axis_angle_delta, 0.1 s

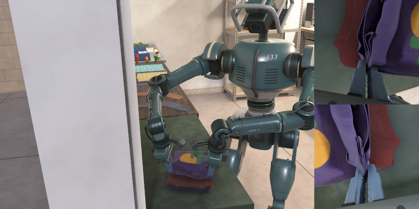R 520 -223 876, -25 12 -96, 94 25 -21, 7. L 479 -71 875, -16 -24 -96, -94 -26 22, 5. Base. Camera 1510 323 1555, -81 -48 -34, -50 87 -5

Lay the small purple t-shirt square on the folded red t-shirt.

right position: 0.3 0.1 -0.1; rotation: -0.66 0.09 0.75 0.4; gripper: 0.4
left position: 0.1 0.0 -0.1; rotation: 0.71 0.01 0.71 0.7; gripper: 0.0
base: 0.0 0.0 0.0
